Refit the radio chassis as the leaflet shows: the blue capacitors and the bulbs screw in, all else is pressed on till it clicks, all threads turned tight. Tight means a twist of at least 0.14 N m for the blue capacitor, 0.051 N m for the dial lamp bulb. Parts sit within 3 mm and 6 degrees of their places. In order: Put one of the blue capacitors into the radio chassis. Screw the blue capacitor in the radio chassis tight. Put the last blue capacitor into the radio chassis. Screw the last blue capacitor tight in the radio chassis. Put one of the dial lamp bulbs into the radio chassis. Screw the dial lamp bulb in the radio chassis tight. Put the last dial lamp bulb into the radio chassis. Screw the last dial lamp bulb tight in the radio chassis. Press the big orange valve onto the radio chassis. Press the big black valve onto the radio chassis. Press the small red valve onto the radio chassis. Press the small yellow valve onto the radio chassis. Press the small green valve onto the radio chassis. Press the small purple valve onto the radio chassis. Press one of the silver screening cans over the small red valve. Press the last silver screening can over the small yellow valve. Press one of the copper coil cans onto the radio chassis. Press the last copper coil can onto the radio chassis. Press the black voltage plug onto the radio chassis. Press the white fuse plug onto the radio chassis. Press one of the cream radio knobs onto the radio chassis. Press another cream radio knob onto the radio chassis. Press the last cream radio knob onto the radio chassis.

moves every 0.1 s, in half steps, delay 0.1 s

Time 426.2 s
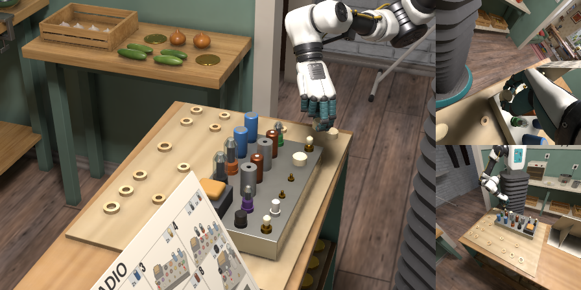C532 R556682572500600500520500402023t515528624i525566625m506565625r490541557l479541551e614656627

R448510401500510500500
R454514411502508501500t503517495i498490497r500502499
R461514423502508501500
R468512436
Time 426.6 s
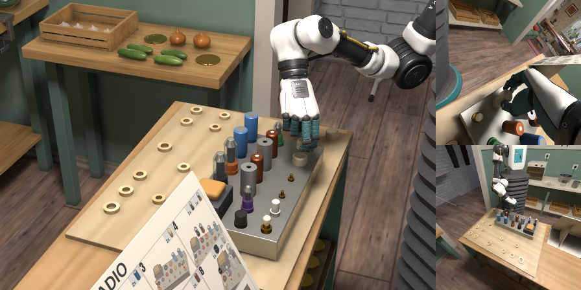C532 R547684555501600500514500401023t515528624i524566625m506565625r490542556l478542551e610660603

R475512449500506500500
R481512463
R490512477501504503500
R496508487501502503500
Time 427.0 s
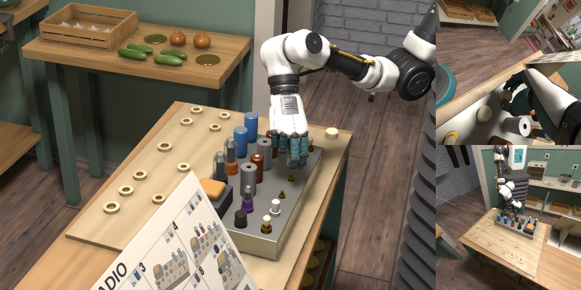C532 R540687544501600500510500401023t516528624i524566625m506565625r490543556l478542551e607659588

R501502494
hold
hold
hold
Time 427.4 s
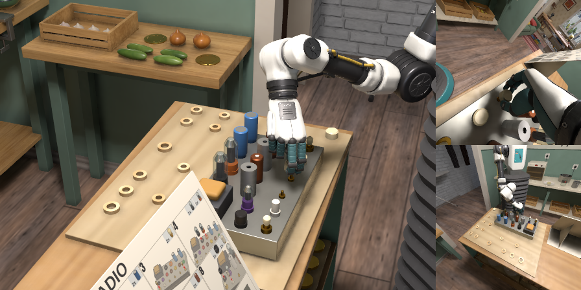C532 R540688543500600500510500400023t516528624i524566625m506565625r490543556l478542551e608659588

hold
R504498500
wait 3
R502504501t502520494i498488496m500491497
R501512503497500501500t502526491i497484495m500488496
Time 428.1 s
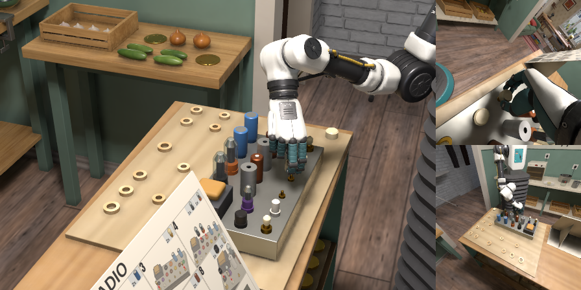C532 R540688543500600500510500400023t516528624i524566625m506565625r490543556l478542551e608659588

R501516503t503527490
R502514501t503528490
R501512498500500500500t503524492i498486496m500490496
R502512496t502519495i499488497m500492497
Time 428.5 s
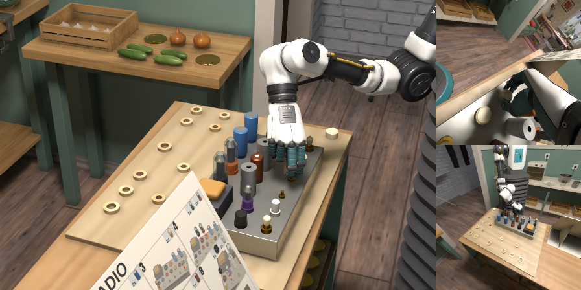C532 R540692544500600499510499400022t515528624i523566625m506565625r490543556l478542551e608659589

R503514499t502520493i499487496m500491496
R503512499t502519494i498488496
R503510499m500492497
R503514499t503521493m500492497
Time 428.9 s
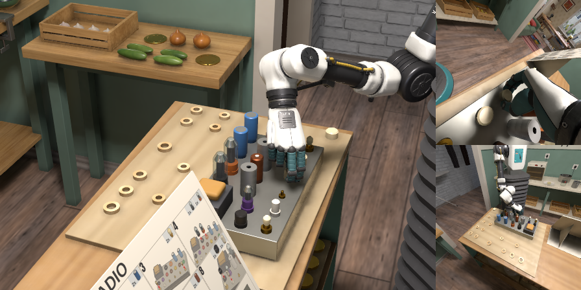C532 R540694544500600499510499400022t515527624i524565625m506565625r490543556l478542551e609660589

R502518501t503524492i498487496m500491497
R502522501t504527491i498486496m500489496
Rt504528490i498485496
Rt503528490i499486496m499488495
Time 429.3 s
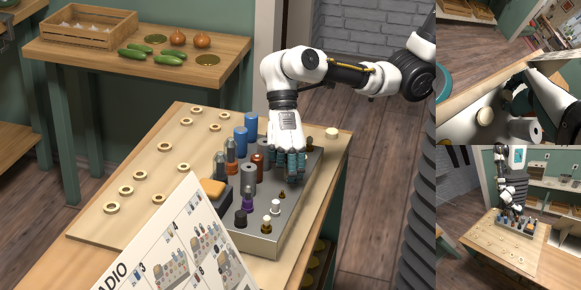C532 R540695543499600498510498400022t515528624i523565625m506564624r490543556l478542551e609660589

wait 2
R503512499
R503506499
R503500499
R503496499
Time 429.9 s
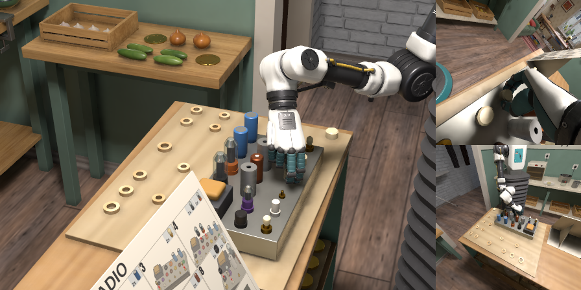C532 R540695544500600499509499400022t515528624i524566625m505564624r490543556l478542551e609660589

R503494499
R503492499
hold
R503492499
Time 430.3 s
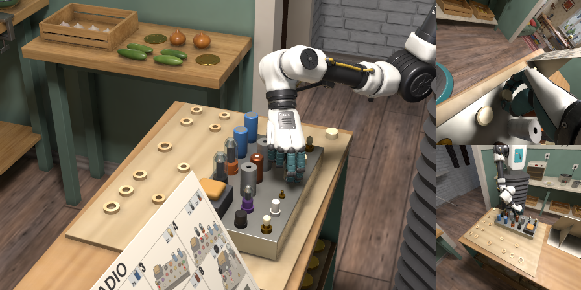C532 R540694544501600499509499400022t515528624i524566625m505564624r490543556l478542551e609660589

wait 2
R503494499
Rt502521493i498489497m500491496
Rt501507498i499496499m500497499
Rt500499500i500501500m500501500
Rt500497500i500503500m500503500
Rt500495500i500505500m500505500
Rt500493500i500507500m500508500r500498504l500499503
R503498499i500504500m501506500r500499504
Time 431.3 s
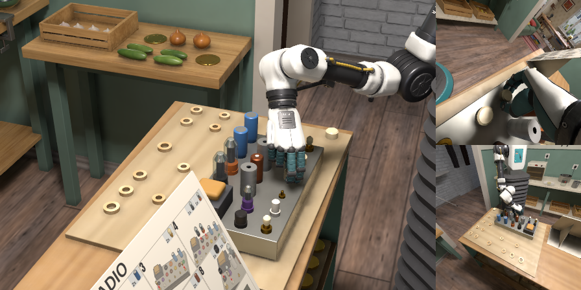C532 R540694544500600499510499400031t515524624i524570625m505569625r490543556l478542551e609660589

Rt500497500m501503500r500498507l501498506
R503498499l500499503
R503490499t500501500r500500504
R502480501i499500500r500500502l500500502
